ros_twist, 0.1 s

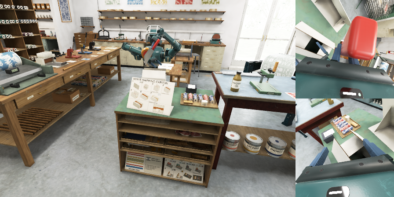R 512 134 303, 37 79 -50, 91 -43 -1, 110. L 591 84 497, 60 -28 -75, 32 -77 54, 22. Base. Camera 2348 365 786, -88 -17 -44, -19 98 1

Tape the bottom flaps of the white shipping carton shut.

right_twist: {linear: {x: 0.118, y: 0.147, z: -0.005}, angular: {x: 0.00, y: 0.00, z: 0.00}}
right_gripper: {position: 0.110}
left_twist: {linear: {x: -0.007, y: -0.207, z: -0.012}, angular: {x: 0.49, y: -0.22, z: -0.50}}
left_gripper: {position: 0.000}
cmd_vel: {linear: {x: 0.000, y: 0.000}, angular: {z: 0.00}}
